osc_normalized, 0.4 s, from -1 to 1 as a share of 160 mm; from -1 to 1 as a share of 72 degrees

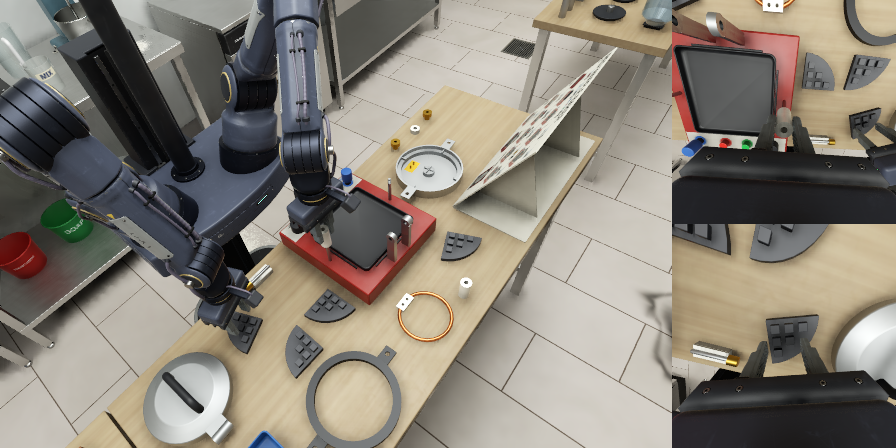R 353 -191 884, 0 1 -100, 37 -93 0, 46. L 422 35 1000, 0 0 -100, -2 -100 0, 23. Base. Camera 848 -300 1692, -47 41 -78, 76 64 -12

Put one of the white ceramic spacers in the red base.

[0.000, 0.000, 0.000, 0.000, 0.000, 0.000, 0.16, 0.001, -0.005, -0.055, 0.000, 0.000, 0.000, 1.00, 0.000, 0.000, 0.000]
